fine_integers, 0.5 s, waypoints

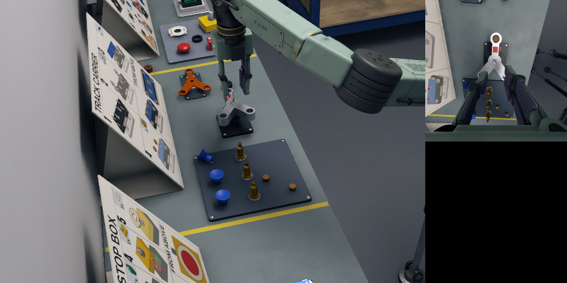R 706 -171 128, 1 0 -100, -100 -4 -1, 34. Camera 929 915 923, -11 -75 -66, -97 21 -8
70628,-17074,12839,-22679,21688,-83,3358

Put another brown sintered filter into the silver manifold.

69635,-1061,10586,-23628,20656,-14,3358
